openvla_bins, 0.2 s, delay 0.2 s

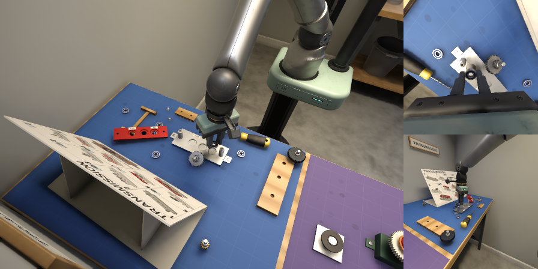R 39 24 708, -5 62 79, -89 33 -31, 24. Camera 1496, 5 -61 -79

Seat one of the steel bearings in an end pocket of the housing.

128 131 133 128 128 128 0
